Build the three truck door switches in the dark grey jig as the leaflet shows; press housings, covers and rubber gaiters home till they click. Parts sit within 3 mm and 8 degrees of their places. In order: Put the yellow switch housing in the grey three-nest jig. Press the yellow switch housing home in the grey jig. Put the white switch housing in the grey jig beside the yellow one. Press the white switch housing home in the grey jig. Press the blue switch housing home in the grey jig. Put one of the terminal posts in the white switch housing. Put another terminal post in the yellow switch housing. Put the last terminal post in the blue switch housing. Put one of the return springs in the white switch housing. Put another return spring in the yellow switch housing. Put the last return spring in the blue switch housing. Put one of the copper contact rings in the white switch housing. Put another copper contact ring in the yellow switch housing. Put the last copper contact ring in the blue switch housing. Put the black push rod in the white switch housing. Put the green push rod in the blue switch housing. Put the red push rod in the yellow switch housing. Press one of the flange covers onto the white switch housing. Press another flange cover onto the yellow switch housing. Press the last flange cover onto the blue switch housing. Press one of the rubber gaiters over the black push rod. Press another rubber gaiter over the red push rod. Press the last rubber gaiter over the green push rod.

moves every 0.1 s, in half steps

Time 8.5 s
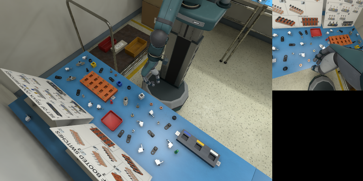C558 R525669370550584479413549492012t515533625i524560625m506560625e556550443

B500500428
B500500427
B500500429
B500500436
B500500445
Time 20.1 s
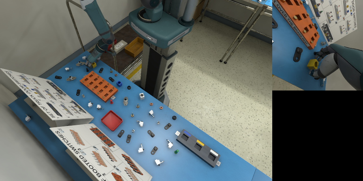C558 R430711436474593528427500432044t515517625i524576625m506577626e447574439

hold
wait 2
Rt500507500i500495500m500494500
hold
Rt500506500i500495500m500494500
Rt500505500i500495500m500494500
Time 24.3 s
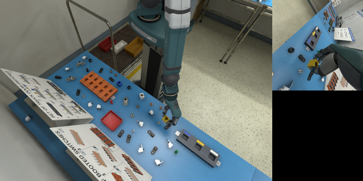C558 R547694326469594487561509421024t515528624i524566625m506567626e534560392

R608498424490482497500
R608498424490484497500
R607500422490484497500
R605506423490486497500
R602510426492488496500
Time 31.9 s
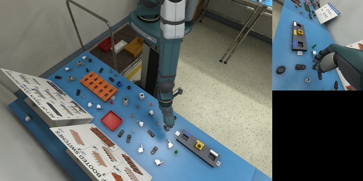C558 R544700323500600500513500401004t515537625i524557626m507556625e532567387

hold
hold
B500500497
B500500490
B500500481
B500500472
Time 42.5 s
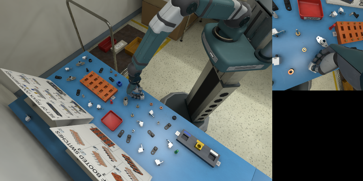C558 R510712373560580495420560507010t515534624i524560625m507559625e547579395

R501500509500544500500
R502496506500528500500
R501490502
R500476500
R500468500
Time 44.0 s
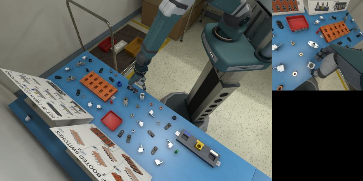C558 R511699374540589477412545517038t515520624i524574625m507573625e555562399

R524502502475494570500
R521510502478494565500
R514528499484496546500
R507548500492498523500
R503554500497500510500
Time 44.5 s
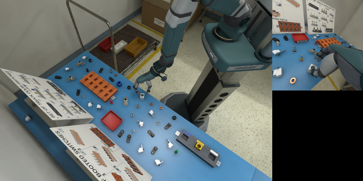C558 R514704374498593463400501509038t515520624i524574625m507573625e551568397

R502548499
R500532500
hold
R500502500
hold
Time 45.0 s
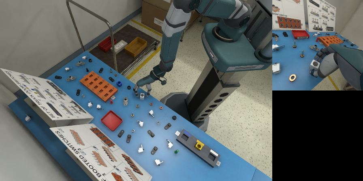C558 R514711374496593462400500509038t515520624i524574625m507573625e548576395

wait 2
Rt500505500i500495500m500495500
hold
Ri500495500m500495500
Rt500504500i500495500m500495500
Ri500495500m500495500
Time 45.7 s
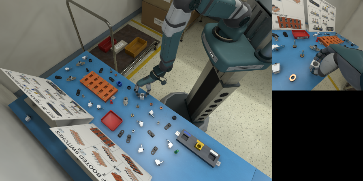C558 R514711374496593462400500509025t515526624i524566625m507566625e548576395

Rt500503500i500495500m500495500
Rt500503500i500495500m500495500
Rt500499500i500497500m499500500
Rt500510497i499496498m499496498
Rt502523493i498490497m499491496
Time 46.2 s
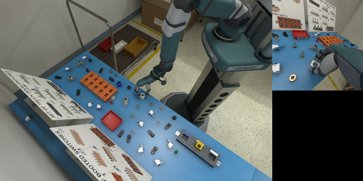C558 R514711374496593462400500509020t515528624i524563625m506563625e548576395

Rt504533487i497485494m499485493
R500500500500500500500
R500492500i497483494m500484493
R500474500t503530488
R500458500
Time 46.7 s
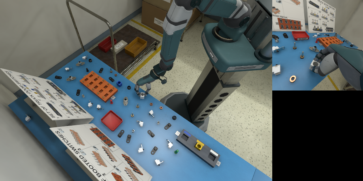C558 R514707374496593462400500509018t515530624i523562625m507562625e549573396

R500448500
R509446491500498500500
R528452470500490500500
R550464446500482500500
R571480424500476500500
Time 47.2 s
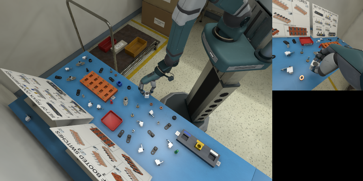C558 R522696366499593462400499500018t515529624i523562625m507562625e557561394

R586490408500470500500
R591494401499468498500
R593496400499466498500
R593496400500466500500
R595496399500466500500
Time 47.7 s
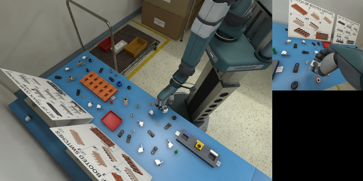C558 R546694341511593464405500470018t515529624i523562625m507562625e569559378

R593498397499466498500
R595498399499466498500
R596498401500466500500
R595496399499468498500
R596496398499470498500
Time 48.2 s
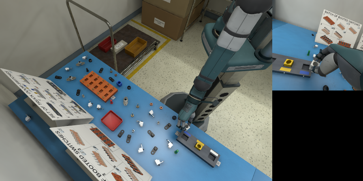C558 R570694316521593469418500443018t515529624i523562625m507562625e586559365

R596496401499470498500
R596498401500472500500
R594500402500472500500
R592504406499476498500
R580512420499480498500
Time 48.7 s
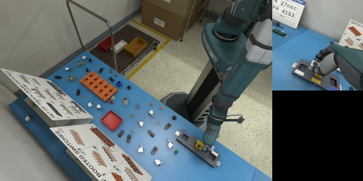C558 R594694291529593476434500425018t515529624i523562625m507562625e602562356

R554524446497486500500
R530528470
R513516488499498498500
hold
hold
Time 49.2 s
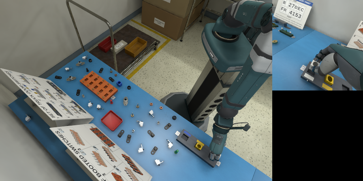C558 R600698285530592476438500422018t515529624i523562625m507562625e606568351

hold
R500516500
R499530498497500500500
R499536498
R497534500497502500500
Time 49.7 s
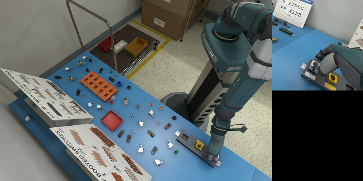C558 R600704285530592475437499422018t515529624i523562625m507562625e605572349

R498530501
R498524501
R500514500
hold
hold
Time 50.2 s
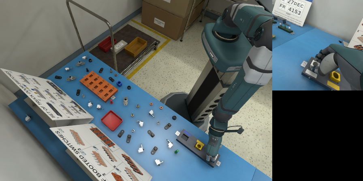C558 R600708285530592474437499422018t515529624i523562625m507562625e605577347

R498500501
Rt501524492i499488496m499488495
Rt500508498i500496499m500496499
Rt500499500i500501500m500501500
Rt500497500i499503500m500503500
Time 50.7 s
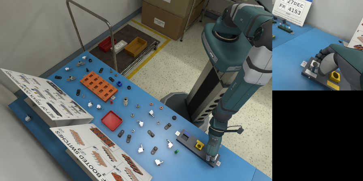C558 R600708285530592474437499422021t515527624i524564626m507564625e605577347

Rt500496500i499505500m500505500
Rt500496500i500506500m500506500
Rt500498500m500504500
Ri501502500
hold
R500492500m499500500
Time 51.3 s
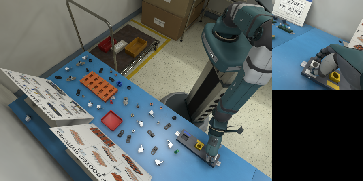C558 R600708285530592474437499422031t515524624i524570626m507569625e605577347

R500482500
R501476502
R501476502
R500486500
hold
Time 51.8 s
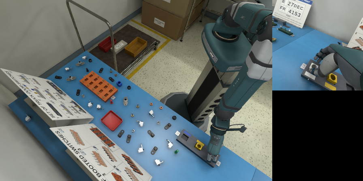C558 R600704285530592474437499422031t515524624i524570626m506569625e605573348

hold
R502500499502492506500t500505500i500493500m500494500
R503500498508482514500t500511500i500487500m500488500
R503498498511472522500t500511500m500488500
R505498496514462529500t500509500m500494499
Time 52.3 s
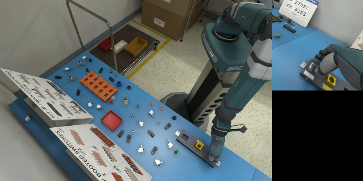C558 R600704284523596482447497415012t515532624i524559626m506559626e606572349

R505500496516458533500t500503500m500497499
R506500498517456530500t500499500i500499500m500499500
R506500498513464525500t501504498i499496499m500496499
R504502499509472519500t500502500i500499500m500500501
R502510499505484511500t500506499i499497499m500499499
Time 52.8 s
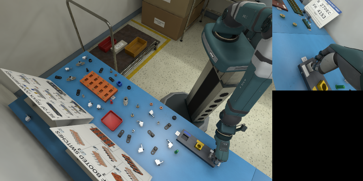C558 R600704284502600499480499402002t516538623i524555625m506555625e608571349

R500518500t501511497i499495498m500496498
R500522500t500499500i500502500m500501500
R501524502t500496501
Rt500495502i501506502m500504502
R501522504i502508503m501505503
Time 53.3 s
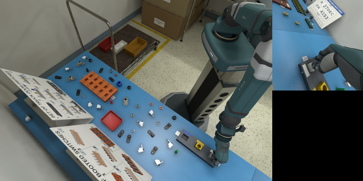C558 R600706284500600499482499402000t515539624i522551623m506553623e608574348

hold
Rt501504499i501504502m500501502
R499518506t501505498i501503501m500501501
R500502507t500499499i501508502m500506502
R497484510t500486501i502518503m501516503
R481468521499508498500t500478501i503522502m500519501
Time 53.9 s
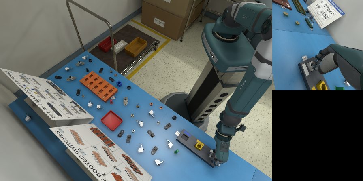C558 R600704285500600500482500402014t515533624i524563625m506563625e608572349

R459460539495518494500t500481501i500517500m500516500
R435468564493530490500i499509500
R414482582492540489500
R404492592489544488500
R402496593489546488500
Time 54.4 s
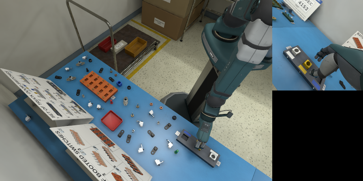C558 R580698304508599490451495413042t515518624i524576625m506575625e597563356

R399498596490546490500
R401498595489546491500
R400498597486548491500
R400498597486550491500
R400500597487550492500
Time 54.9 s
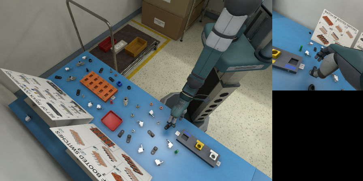C558 R555697328509596474418493444042t515518624i524576625m506575625e579562366

R400500597485550493500
R401500599484550495500
R401498599484550495500
R401500599484550495500
R404500599483548497500
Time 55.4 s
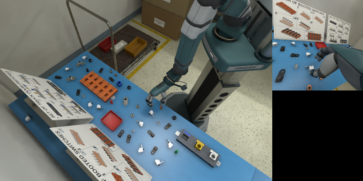C558 R530697352499591458401493488042t515518624i524576625m506575625e562564381

R404500599482548499500
R403500598482546499500
R403500598483546500500
R404500599483544500500
R404500599481542501500
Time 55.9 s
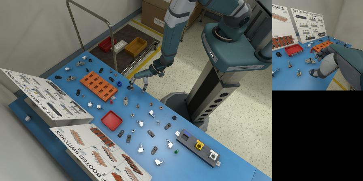C558 R504696376480582447405496530042t515518624i524576625m506575625e551568399

R406502598482540503500
R409506596482538503500
R414512590484534505500
R435524567488524504500
R460530544494516502500
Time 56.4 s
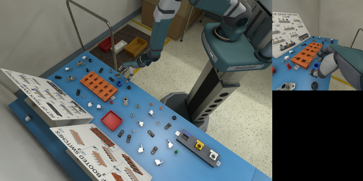C558 R483699396462574444417500556042t515518624i524576625m506575625e543575413

R482520523
R494506509498502501500
hold
R501500502500500500500
R497502500
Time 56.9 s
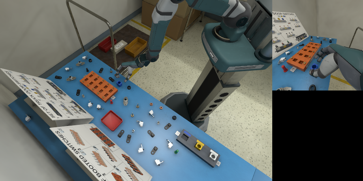C558 R482701398461573444418500558042t515518624i524576625m506575625e542578415

R484510499
R475520496
R478530496
R492536499
R500538500
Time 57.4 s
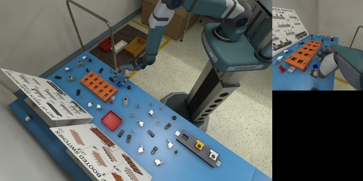C558 R478708397461573444418500558042t515518624i524576625m506575625e540584414

R501536502
R498524501
hold
hold
R501498502
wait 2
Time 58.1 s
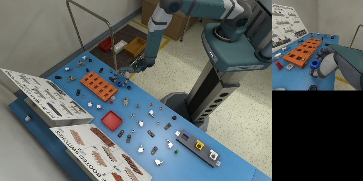C558 R478712398461573444418500558042t515518624i524576625m506575625e539589414

Rt500506500i500495500m500496500
hold
Ri500495500m500496500
Rt500504500i500495500m500496500
Rt500504500i500495500m500496500
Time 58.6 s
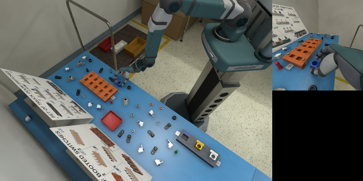C558 R478712398461573444418500558030t515525624i524569626m506570625e539589414

Ri500494500m500496500
Rt500499500i500500499m500496501
Ri500500499m500496500
Rt500507499i499495499m500498499
Rt501521495i499488498m500493497
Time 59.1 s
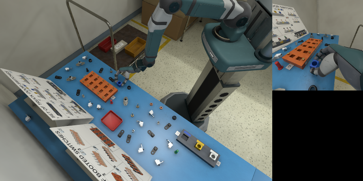C558 R478712398461573444418500558027t515525625i524567625m506566625e539589414

Rt503532489i498483496m499488495
Rt504534486i498482494m499486493
R500490500t504534486i497481493m499484493
R500472500t504533487
R500456500
